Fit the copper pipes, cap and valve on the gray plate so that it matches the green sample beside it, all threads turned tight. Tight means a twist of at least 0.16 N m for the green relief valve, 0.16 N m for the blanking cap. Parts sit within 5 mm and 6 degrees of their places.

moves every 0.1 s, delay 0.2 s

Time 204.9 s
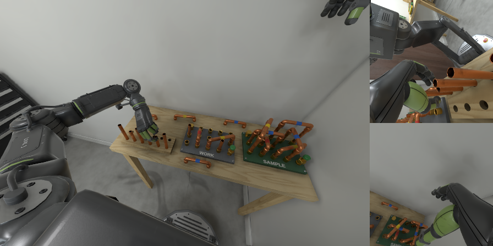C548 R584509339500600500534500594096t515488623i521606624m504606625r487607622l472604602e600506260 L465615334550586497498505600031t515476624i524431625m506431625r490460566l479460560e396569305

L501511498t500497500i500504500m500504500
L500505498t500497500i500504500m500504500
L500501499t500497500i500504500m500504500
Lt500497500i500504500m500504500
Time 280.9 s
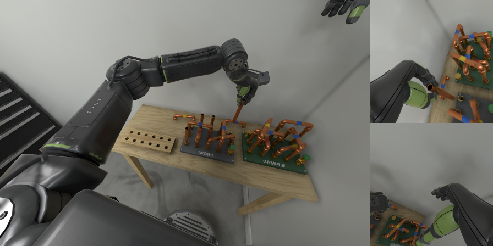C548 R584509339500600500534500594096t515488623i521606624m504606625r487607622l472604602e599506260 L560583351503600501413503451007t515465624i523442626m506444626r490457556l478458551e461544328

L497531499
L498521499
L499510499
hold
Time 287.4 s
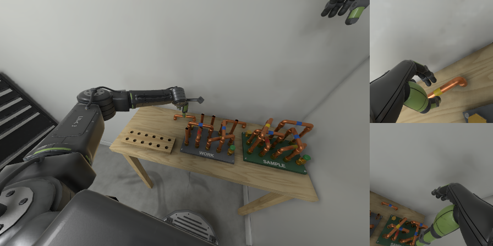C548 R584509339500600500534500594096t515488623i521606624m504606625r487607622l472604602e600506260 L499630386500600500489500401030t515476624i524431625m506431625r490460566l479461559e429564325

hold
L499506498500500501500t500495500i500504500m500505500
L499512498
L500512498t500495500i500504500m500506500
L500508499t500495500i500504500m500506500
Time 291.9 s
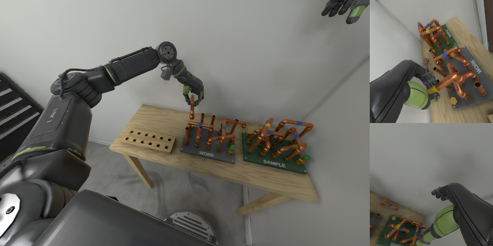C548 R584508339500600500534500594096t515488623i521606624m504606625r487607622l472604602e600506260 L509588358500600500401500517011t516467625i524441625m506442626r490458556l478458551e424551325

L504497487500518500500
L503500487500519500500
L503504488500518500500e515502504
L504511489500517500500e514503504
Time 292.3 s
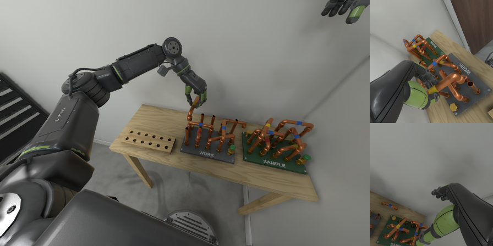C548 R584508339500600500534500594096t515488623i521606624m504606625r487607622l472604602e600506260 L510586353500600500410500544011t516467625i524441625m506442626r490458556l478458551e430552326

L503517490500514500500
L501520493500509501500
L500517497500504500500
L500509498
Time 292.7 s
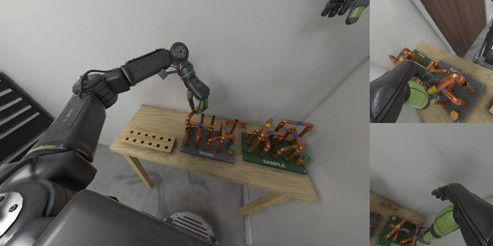C548 R584509339500600500534500594096t515488623i521606624m504606625r487607622l472604602e600506260 L512593349500600500423500563011t516467625i524441625m506442626r490458556l478458551e433555327

L500502499500500500500
hold
hold
hold
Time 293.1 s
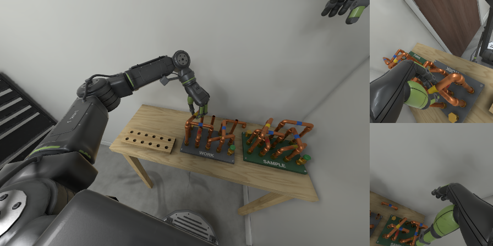C548 R584509339500600500534500594096t515488623i521606624m504606625r487607622l472604602e600506260 L512597349500600500424500565011t516467625i524441625m506442626r490458556l478458551e434557327

L499500499501502499500
L499502499501503498500
L499503499501502499500t500482494i499507498m499511495r500499500
L500503499
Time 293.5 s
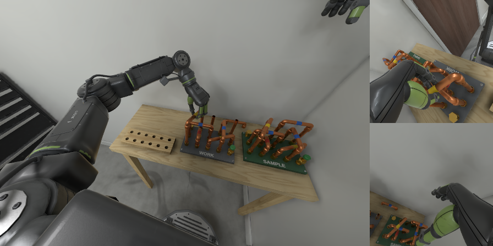C548 R584509339500600500534500594096t515488623i521606624m504606625r487607622l472604602e600506260 L512597349501600501425500567011t516467625i524441625m506442626r490458556l478458551e434557327

L500504499
L500504498
L500504498
L499503499
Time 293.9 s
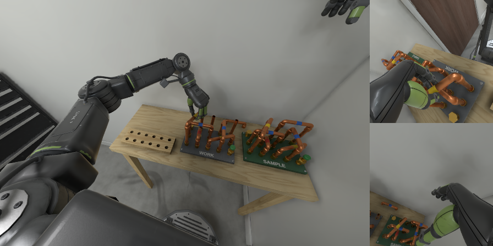C548 R584509339500600500534500594096t515488623i521606624m504606625r487607622l472604602e600506260 L512599349501600501426500568011t515467625i524441625m506442626r490457556l478458551e434558327

L499503499
L499504499
L500504499
L500503499
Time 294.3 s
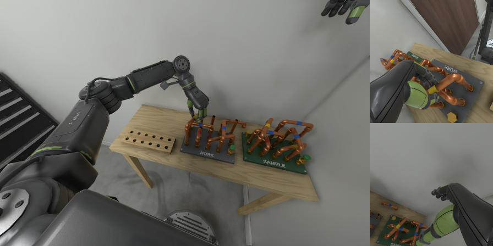C548 R584509339500600500534500594096t515488623i521606624m504606625r487607622l472604602e600506260 L512601349501600501426500567011t515467625i524441625m506442626r490457556l478458551e434559327

hold
hold
Lt500487496i499505498m500509496
Lt500495499i500502500m500503499
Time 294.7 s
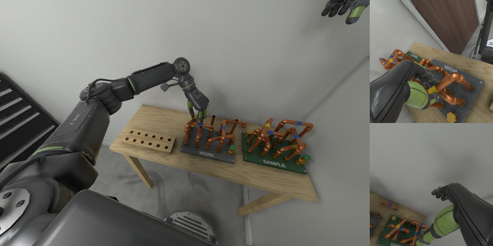C548 R584509339500600500534500594096t515488623i521606624m504606625r487607622l472604602e600506260 L512603349501600501426500567011t515467625i524441625m506442626r490457556l478458551e434560327

Lt500501500i500499500m500499500
L500498499t500503500i500497500m499497500
L499489498t500505500i500495500m500495500
L498478499500499500500t500509499i500490499m500488499r500501502l500501504
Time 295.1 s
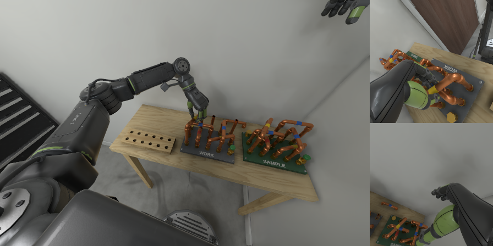C548 R584509339500600500534500594096t515488623i521606624m504606625r487607622l472604602e600506260 L512603349501600501426500567014t515469625i524440626m507441626r490457556l478458551e434560327

L493473504500496500500t500505500i500493500m500491500r500502506l500501503e496485500
L487476511500492500500t500502500m500495500r500501504l501502505
L480484517499487500500l500500503
L475492522499484500500r500500502l500500503
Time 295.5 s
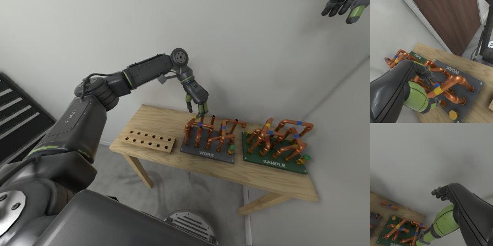C548 R584508339500600500534500594096t515488623i521606624m504606625r487607622l472604602e600506260 L509593352501600501422500563031t515476625i524431625m506430625r490459561l478460554e431554327

L472499524500483500500l500500503
L472504524500483500500r500500502l500500502
L472509523499483500500r500500502
L473513523499483500500r500500502l501500501e485504494
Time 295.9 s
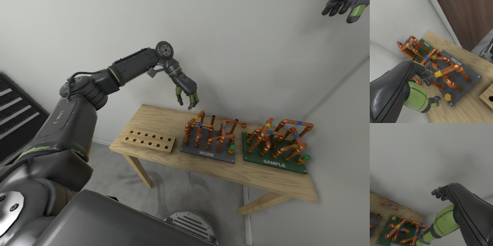C548 R584508339500600500534500594096t515488623i521606624m504606625r487607622l472604602e600506260 L499591361501600501410500544030t515476625i524431625m506430626r490459563l478460558e425554325

L476518521500484501500r500500502e488505495
L480521518500487501500e491507495
L487521511500491500500r500501501l500501501e495507498
L494516505
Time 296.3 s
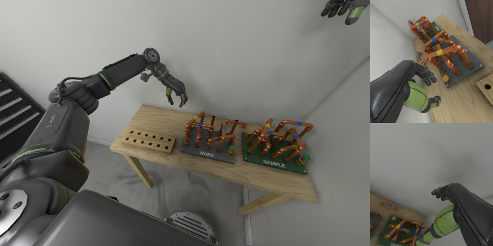C548 R584509339500600500534500594096t515488623i521606624m504606625r487607622l472604602e600506260 L487601371500600499402500519030t515476625i524431625m506430626r490459565l479460559e417558322

L498508500500499500500
hold
hold
hold
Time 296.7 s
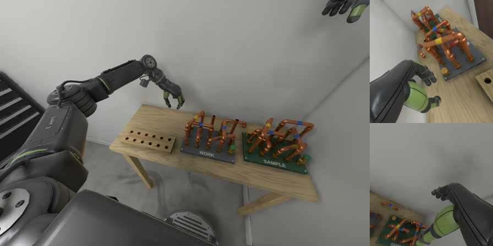C548 R584508339500600500534500594096t515488623i521606624m504606625r487607622l472604602e600506260 L485605373500600499401501515030t515476625i524431625m506430626r490460566l479461560e416559321

hold
hold
L501499498
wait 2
L500499499
hold
Rm500499500
Ri498500500m500485500r500492501l500499501
Ri496500500m500453485r500462496l502480507
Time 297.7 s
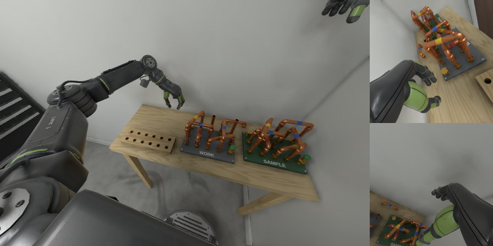C548 R584508339500600500534500594096t515488623i521606624m504606625r487607622l472604602e600506260 L485605373500600499401500515030t515476625i524431625m506430626r490460566l479461560e416559321

Ri495500500m501445465r502438471l505448498
Rm502460454r502448450l507438471
Ri498500500m502484465r503476452l505461452
Rr501496474l502488464
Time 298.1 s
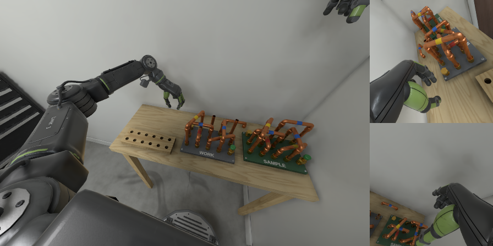C548 R584508339500600500534500594079t515488623i517606624m504560609r487564615l474578609e600506260 L485605373500600499401500515030t515476625i524431625m506430626r490460566l479461560e416559321

Rl500501484
Rr500500498
Rt500511501i500489501r500500499l500500497
hold
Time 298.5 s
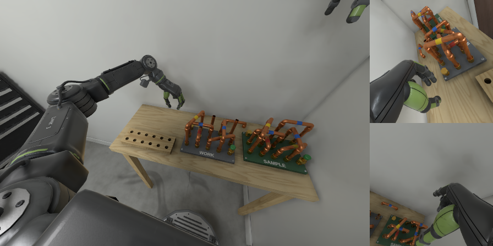C548 R584508339500600500534500594072t515488623i515605624m506544575r490540567l479539563e600506260 L485605373500600499401500515030t515476625i524431625m506430626r490460566l479461560e416559321

R500506500t500514501i500486501
R499517504500500499500t500512500i500487500
R498530509499499498500t500513500i500487500
R497542513499498497500t500512500i500488500
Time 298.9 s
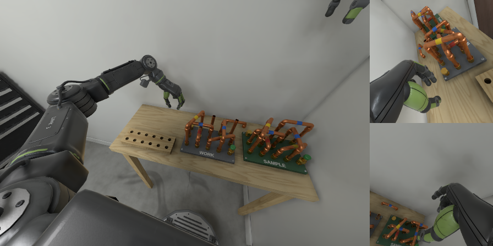C548 R584509340500600500534499594053t515500624i515593625m506544574r490540566l478539560e600507260 L485605373500600499401500515030t515476625i524431625m506430626r490460566l479461560e416559321

R496548515499498497500t500511500i500488500
R495549515499498497500t500510500i500489500
R495549515499498497500t500509500i500495500
R496549514499499497500t500501500i500497500
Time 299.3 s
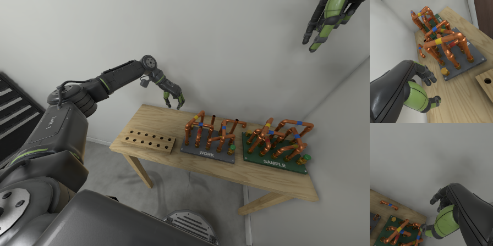C548 R583529346505600499532500595027t515517625i515574625m506544574r490540566l478539560e605516263 L485605373500600499401500515030t515476625i524431625m506430626r490460566l479461560e416559321

R495549514500499497500t501513497i502484496m500500498r500500498l501501498
R495549515500498497500t500504499i500495499m500500499r500500499l501500500
R496549515499498497500t501516496i501487496m500500498r500500498l500501498
R496549514499498497500t499496501i498508502m500500501r500500501l500500501
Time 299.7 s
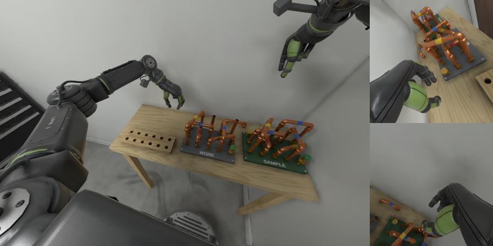C548 R580551354510599498530499595011t516527623i517562624m506544573r490540565l479539559e607526268 L485605373500600499401500515030t515476625i524431625m506430626r490460566l479461560e416559321

R496549514500498497500
R496549514500498497500
R496549514499498497500
R496549514499499497500
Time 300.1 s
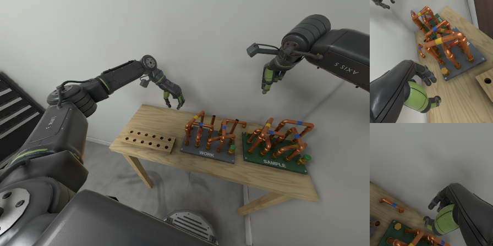C548 R579573361515599496527499596014t515526624i515567625m507544574r490540566l479539559e605535273 L485605373500600499401500515030t515476625i524431625m506430626r490460566l479461560e416559321

R495549514500499497500i500501500
R496549513500498497500
R497549513500498497500
R496549512500499497500
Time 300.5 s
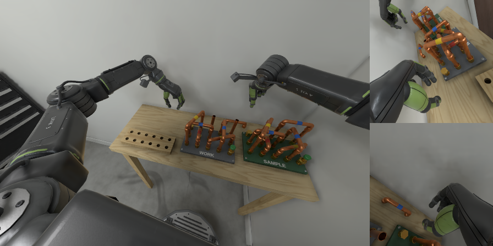C548 R577593367519598495525500597017t515524624i515569625m507544574r490540566l479539560e601543278 L485605373500600499401500515030t515476625i524431625m506430626r490460566l479461560e416559321

R496548511500499497500
R497544510500499498500
R498536507501499498500
R499525503501499499500
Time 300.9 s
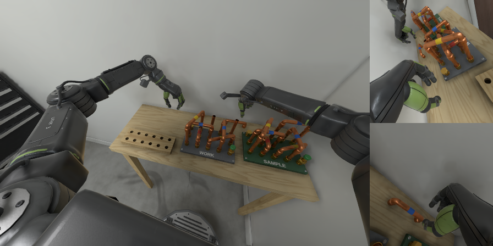C548 R575618374524597494523500597017t515524624i515569625m507544574r490540566l479539560e592557285 L485605373500600499401500515030t515476625i524431625m506430626r490460566l479461560e416558321

R500515500
R501505499
hold
hold
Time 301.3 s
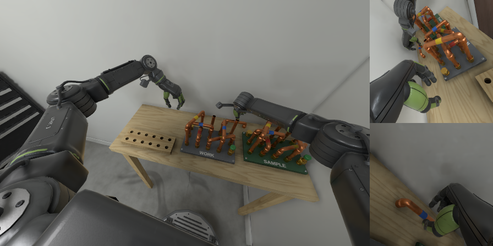C548 R575628376525597495522499598017t515524624i515569625m507544574r490540566l479539560e589561286 L485605373500600499401500515030t515476625i524431625m506430626r490460566l479461560e416558321

hold
hold
hold
R501498499
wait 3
R501505497t500504500i500495500
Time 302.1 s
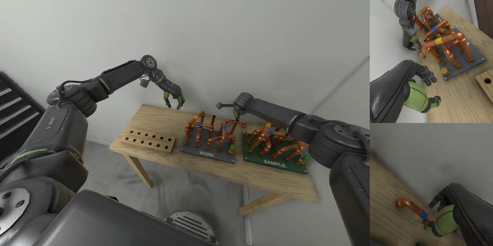C548 R575628376525597495522499598017t515524624i515569625m507544574r490540566l479539560e589561286 L485605373500600499401500515030t515476625i524431625m506430626r490460566l479461560e416559321

R501512497
R501512497500500499500t500504500i500495500
R500508498t500503500i500495500
Rt500503500i500495500
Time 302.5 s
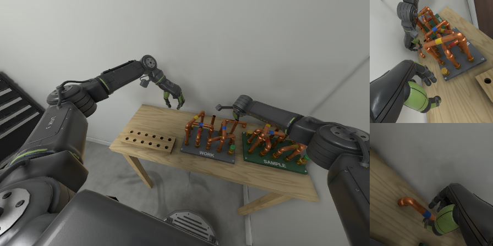C548 R575631375525597495522499598012t515527624i515565625m507544574r490540566l479539560e589563286 L485605373500600499401500515030t515476625i524431625m506430626r490460566l479461560e416558321

Rt500503500i500495500
Rt500503500i500495500
Rt500504500
Rt501503499i501496498
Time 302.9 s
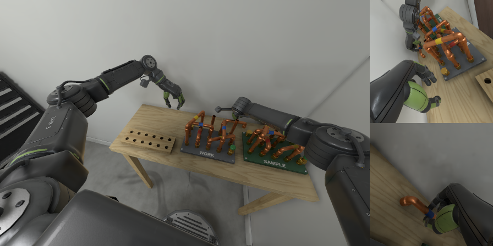C548 R575633375526597495522499598006t515531624i515560626m507544574r490540566l479539560e588564286 L485605373500600499401500515030t515476625i524431625m506430626r490460566l479461560e416559321

Rt501508497i502491496m500500498r500500498l500500498
Rt501513496i502486495m500500497r500500497l501500497
Rt501514496m500500497r500500497
Rm500500497r500500497l501501497
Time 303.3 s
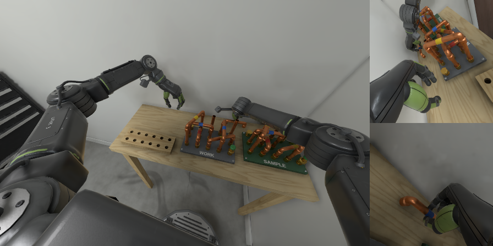C548 R575633375526597495522499598004t515531624i516558625m507544572r490540564l479539558e588564286 L485605373500600499401500515030t515476625i524431625m506430626r490460566l479461560e416558321

Rm500500497r500500497
Rm500500497r500500497l500500498
Rm500500497r500500497l500500498
R500497499
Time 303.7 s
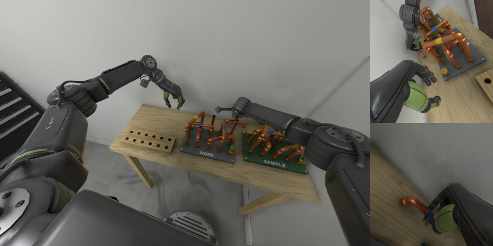C548 R575633375526597495522499598004t515532624i516558625m507544569r490540561l479540555e588564286 L485605373500600499401500515030t515476625i524431625m506430626r490460566l479461560e416558321

R499488498m500500497r500501497l500501498
R497476496
R492465492m500500497l500501498
R486458487r499501499
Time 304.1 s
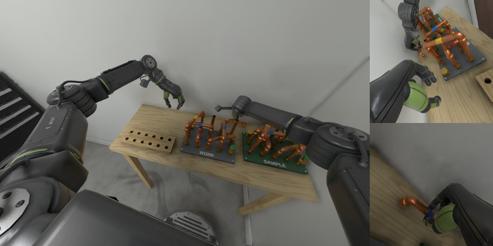C548 R574630375526597495522499598004t515532624i516558625m507544566r490541558l479540553e588563286 L485605373500600499401500515030t515476625i524431625m506430626r490460566l479461560e416558321

R481456484500501500500
R479458482
R477460481m500501499r500502499l500501500
R475462480
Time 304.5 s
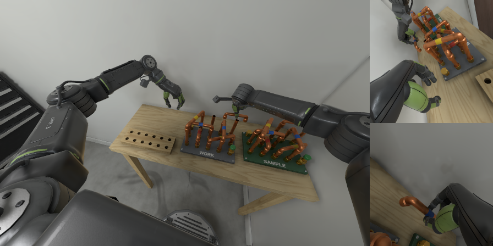C548 R567612370526597496522499597004t515532624i516558625m507544564r490541557l478541551e592553285 L485605373500600499401500515030t515476625i524431625m506430626r490460566l479461560e416559321

R473464479499501501500
R473468479
R476476480500501500500
R480486483
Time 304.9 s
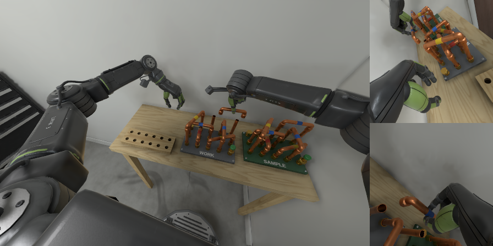C548 R556597361525597495523499597004t515532624i516558625m507545563r490543556l478542551e592543284 L485605373500600499401500515030t515476625i524431625m506430626r490460566l479461560e416559321

R487498489
R493507494
R498507497
hold
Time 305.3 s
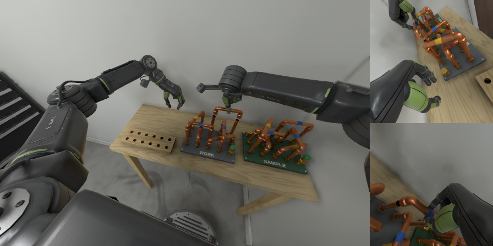C548 R549594355525597495524499597004t515532624i516558625m507545563r490543556l478542551e590540285 L485605373500600499401500515030t515476625i524431625m506430626r490460566l479461560e416559321

hold
hold
R500499498
R500500498
R500502497501501501500
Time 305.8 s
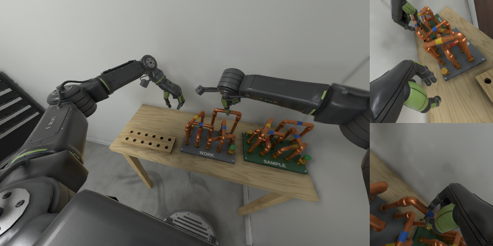C548 R548594355525597495524499597004t515532624i516558625m507545563r490543556l478542551e590540285 L485605373500600499401500515030t515476625i524431625m506430626r490460566l479461560e416559321

R501503497
R501504498
R501504499
R501504499
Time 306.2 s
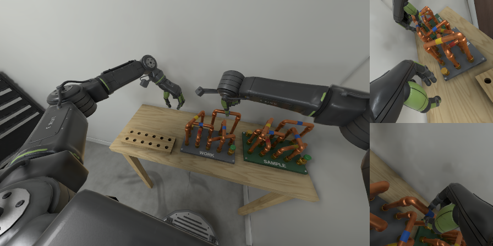C548 R548596355525597495525498597004t515532624i516558625m507545563r490543556l478542551e591541284 L485605373500600499401500515030t515476625i524431625m506430626r490460566l479461560e416559321

R501504499
R500504498
R500503498
R500503499
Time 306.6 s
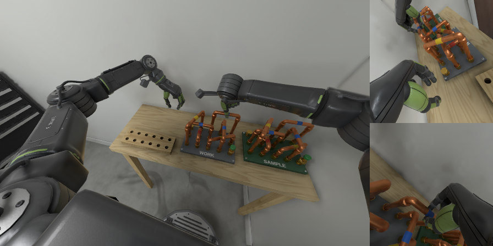C548 R548598355525597495525499597004t515532624i516558625m507545563r490543556l478542551e590542285 L485605373500600499401500515030t515476625i524431625m506430626r490460566l479461560e416559321

R501503499
R501503498
R501502498
hold
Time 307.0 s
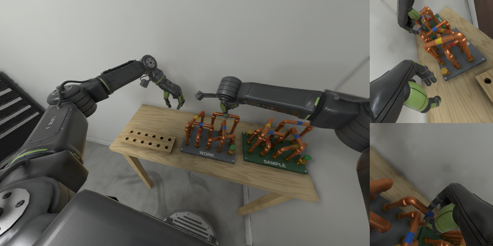C548 R548600355525597495525498597004t515532624i516558625m507545563r490543556l478542551e590543285 L485605373500600499401500515030t515476625i524431625m506430626r490460566l479461560e416559321

hold
Rt501507498i501494498
Rt501500500i500499500
Rt500498500i500502500
R500498499t500496500i500504500
R500490498t500492500i499511500m500500502r500499502l500499501
R500479498i499510500m500498506r500497503l501498505
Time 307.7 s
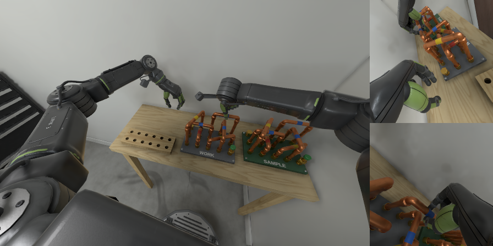C548 R548601355525597495525498597007t515530624i516559626m507545563r490543556l478542551e590543285 L485605373500600499401500515030t515476625i524431625m506430626r490460566l479461560e416559321

R501468498t500497500m500499504r500499505l500499503
R501461499i500502500m499499506r500499503l501498505
R501461499m499500505r500500502l501499504
R500467499m500500505r500500502
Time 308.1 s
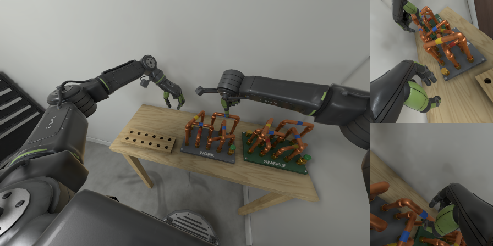C548 R548593355525597495525498597018t515523624i515569626m507544567r490541559l478540554e590539284 L485605373500600499401500515030t515476625i524431625m506430626r490460566l479461560e416559321

R500475498i500499500m500500502r500500502
R501483498m500500502r500500502l500500502
R501491499m500500502r500500502
Rr500500502
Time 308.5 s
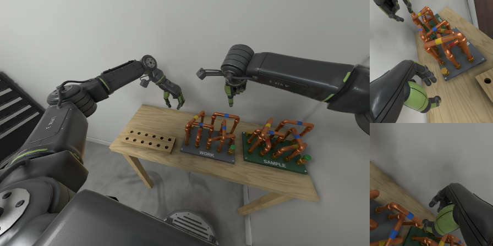C548 R548579355525597495525498597018t515524624i515570626m506543572r490541562l479539558e590532283 L485605373500600499401500515030t515476625i524431625m506430626r490460566l479461560e416559321

Rr500500502
R501499498
Rr500499501
hold
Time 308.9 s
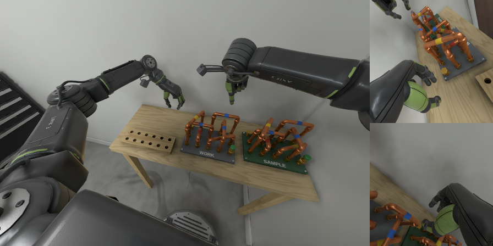C548 R548577355525597495525498597017t515524624i515569626m506543574r490541565l478539560e589531283 L485605373500600499401500515030t515476625i524431625m506430626r490460566l479461560e416559321

hold
hold
hold
hold
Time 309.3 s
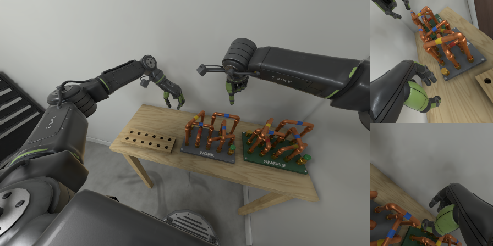C548 R548577355525597495525498597017t515524624i515569626m506543574r490540566l479539560e589531283 L485605373500600499401500515030t515476625i524431625m506430626r490460566l479461560e416559321

hold
hold
hold
hold
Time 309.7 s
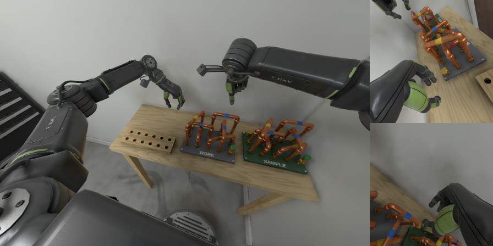C548 R548577355525597495525498597017t515524624i515569626m506543574r490540566l479539560e589531283 L485605373500600499401500515030t515476625i524431625m506430626r490460566l479461560e416559321

done
